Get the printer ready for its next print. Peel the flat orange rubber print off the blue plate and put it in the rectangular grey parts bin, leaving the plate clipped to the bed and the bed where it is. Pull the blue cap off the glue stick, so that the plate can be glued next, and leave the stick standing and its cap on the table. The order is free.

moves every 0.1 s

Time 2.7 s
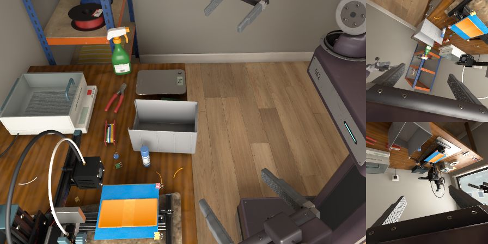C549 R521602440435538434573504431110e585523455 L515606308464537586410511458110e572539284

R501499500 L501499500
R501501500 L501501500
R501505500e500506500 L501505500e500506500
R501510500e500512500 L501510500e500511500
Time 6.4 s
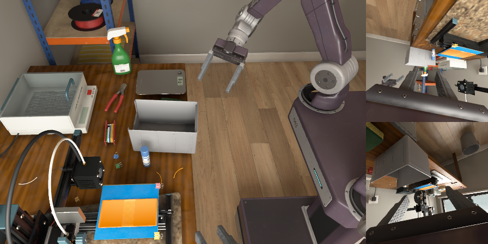C549 R518654430455550426588510453094e578573448 L508659309465541584406484468043e568592286

R490510461519472501500 L471508502482513527470
R490510462519472502500 L472508503483513527500
R489509462520472503500 L472507503483513527500
R488509461521473504500 L472507502483513527500
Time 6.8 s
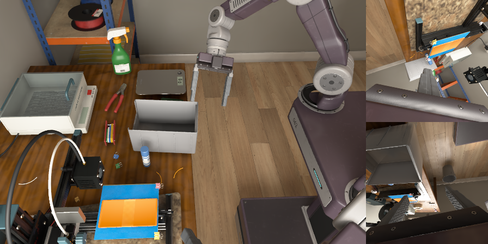C549 R514659413485571431598518498094e570573436 L495662310464549580417444497000e562596289

R486509460521474506500 L473507502483513527500
R485509460521475508500 L474506502482513527500
R483510459521476510500 L475506502482514527500
R481509458521476512500 L475506502482514527500
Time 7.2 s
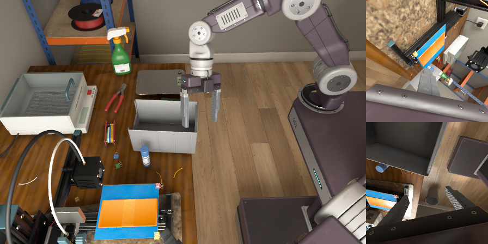C549 R507663395501589455588520542094e564575421 L483666311459553574448420529000e558600291

R479509457521477514500 L475506502482514526500
R478509456520478516500 L476505502481514526500
R477509454520479519500 L477505503481514526500
R476508453519480521500 L477504502481514525500
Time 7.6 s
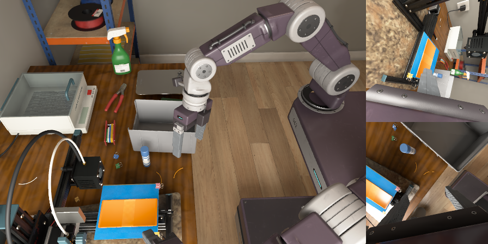C549 R496668374488599488560517578094e561580403 L471669312453556568496421562000e554604294

R475507452517480522500 L478505502480514525500
R474506452516480523500 L479504502480514525500
R474506452514480524500 L481504503479514524500
R475505453512479524500 L481503502479514523500
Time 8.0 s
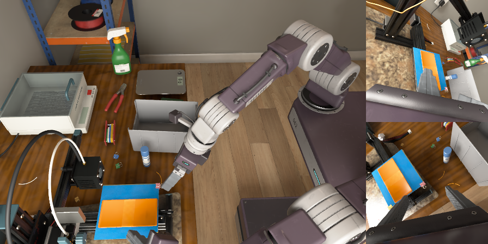C549 R485671352457590504529510595094e562588386 L461671312446557562536449578000e551608296

R477504457510479523500 L482503502478514523500
R480503462508481520500 L484503502479514522500
R486503473506486515500 L488502502482512518500
R491502483503491511500 L491501502486509514500
